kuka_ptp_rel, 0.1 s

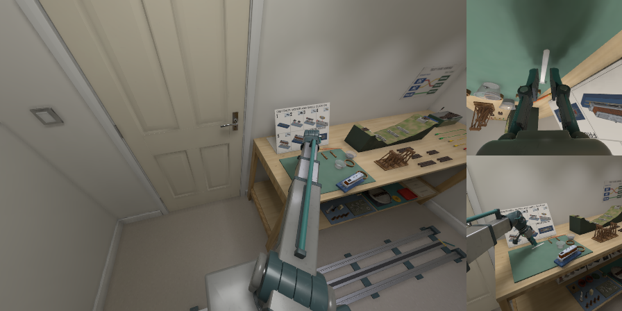R joints 38 90 107 103 -15 -69 30, 606 -509 47, 14 -41 -90, 91 41 -5, 17. Torso joints 603. Base. Camera 34 150 756, 69 -18 -70, -25 -97 0

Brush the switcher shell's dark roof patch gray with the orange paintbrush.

PTP_REL {A1 0.72, A2 0.27, A3 9.4, A4 9.5, A5 1.12, A6 -1.91, A7 -10.75}
GRIP(12.5)
